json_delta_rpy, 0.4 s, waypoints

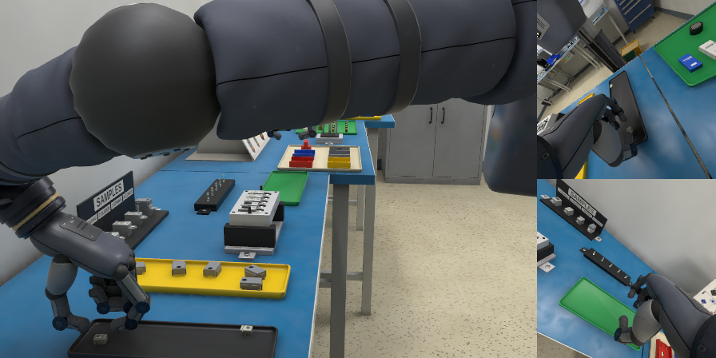R 553 -306 110, 0 0 -100, 94 33 0, 22, tips 17 21 107, 17 72 108, 6 44 74, -10 41 66, -21 39 60. L 482 345 16, 0 0 -100, 88 48 0, 11, tips 18 -29 106, 18 -66 108, 7 -44 74, -10 -40 66, -22 -39 59. Base. Camera 73 739 331, 44 -86 -26, -89 -45 -1

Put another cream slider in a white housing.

{"right": {"position": {"x": -0.1, "y": 0.2, "z": 0.1}, "thumb": {"thumb_x": -0.5, "thumb_y": 0.2, "thumb_z": -0.6}, "index": {"index_x": 0.0, "index_y": -0.1, "index_z": -0.1}, "middle": {"middle_x": 0.0, "middle_y": 0.1, "middle_z": -0.1}, "ring": {"ring_x": 0.0, "ring_y": -0.5, "ring_z": 0.4}, "little": {"little_x": 0.5, "little_y": 0.2, "little_z": -0.7}}, "left": {"position": {"x": 2.6, "y": -1.6, "z": -10.8}, "rotation": {"roll": 0.0, "pitch": 0.1, "yaw": -0.4}, "grip": 0.06, "thumb": {"thumb_x": 0.0, "thumb_y": -4.5, "thumb_z": 0.0}, "index": {"index_x": 0.5, "index_y": 6.4, "index_z": 0.1}, "middle": {"middle_x": -0.8, "middle_y": 0.4, "middle_z": -0.3}, "ring": {"ring_x": 0.0, "ring_y": -0.1, "ring_z": -0.5}, "little": {"little_x": 0.2, "little_y": 0.0, "little_z": 0.0}}}
